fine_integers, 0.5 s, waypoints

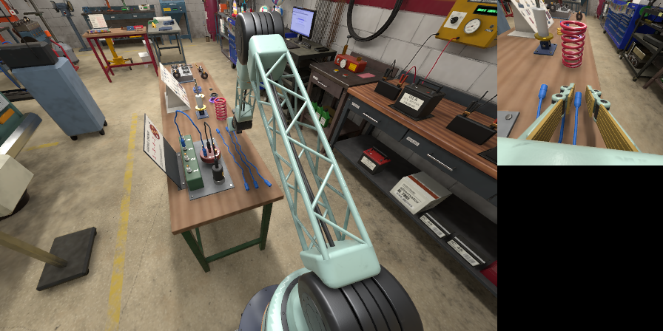R 1123 -115 858, 82 -7 -57, -9 -100 -1, 30. Camera 55 181 1585, 65 -25 -72, -36 -93 0
112342,-11491,85829,27494,-1342,14407,2969

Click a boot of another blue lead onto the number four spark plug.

112241,-11280,84613,27506,-1353,14391,2975
